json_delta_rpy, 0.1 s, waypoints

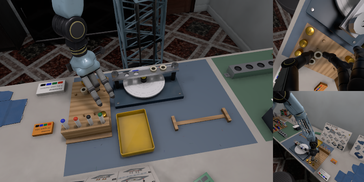R 446 -430 50, 4 1 -100, 94 33 4, 24, tips 0 -26 175, 30 113 166, 0 22 177, -30 114 166. Base. Camera 1010 -391 620, -62 18 -77, 34 94 -6

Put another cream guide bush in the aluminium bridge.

{"arm": {"position": {"x": 8.6, "y": 37.7, "z": 78.3}, "rotation": {"roll": -0.1, "pitch": -0.2, "yaw": -6.0}, "grip": 0.06, "thumb": {"thumb_x": 0.0, "thumb_y": 7.9, "thumb_z": -2.4}, "index": {"index_x": 0.0, "index_y": -12.1, "index_z": 7.0}, "middle": {"middle_x": 0.0, "middle_y": -11.6, "middle_z": -4.0}, "ring": {"ring_x": 0.0, "ring_y": -13.1, "ring_z": 8.4}}, "base": {"forward": 0.3, "left": 0.0, "turn_left": 0.0}}
